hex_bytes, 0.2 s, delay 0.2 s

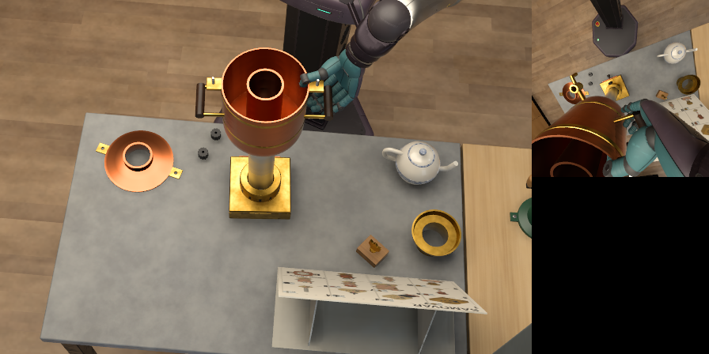R 120 1340 823, -83 40 -40, 34 92 22, 65, tips 21 13 109, 21 108 123, 4 78 123, -12 70 121, -30 82 110. Base. Camera 2571, 3 90 43, 100 -3 0

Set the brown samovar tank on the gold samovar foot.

7FF8348158008008007AE800800800800800800800800800800800800800800800800800800
